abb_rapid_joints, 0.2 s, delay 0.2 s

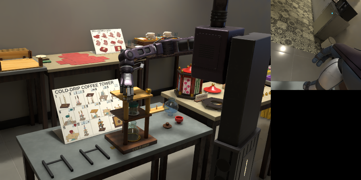R joints 76 -5 -93 77 109 -65 -60, 348 205 308, 0 -1 -100, -71 71 0, 43, tips 13 11 105, 20 67 105, 6 67 105, -9 34 55, -18 33 49. Torso joints 793. Base. Camera -463 1128 777, 61 -72 -33, -76 -65 3
MoveAbsJ [76.4,-5.0,-92.5,77.2,108.8,-65.1,-60.3], vmax, fine, tool0;
g_MoveTo 43.5;
Set_thumb [12.8,10.9,104.7];
Set_index [19.8,66.8,105.2];
Set_middle [5.7,67.2,105.1];
Set_ring [-8.6,34.1,55.0];
Set_little [-18.0,33.1,49.3];
Set_torso [793.3];
Set_base [0.0,0.0,0.0];

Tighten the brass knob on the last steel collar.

MoveAbsJ [75.9,-10.0,-90.1,63.0,110.8,-70.2,-68.9], vmax, fine, tool0;
g_MoveTo 44.3;
Set_thumb [12.8,10.4,104.6];
Set_index [19.8,67.6,105.2];
Set_middle [5.5,68.1,105.1];
Set_ring [-8.6,33.1,55.4];
Set_little [-17.8,32.3,49.2];
Set_base [0.0,0.1,0.0];
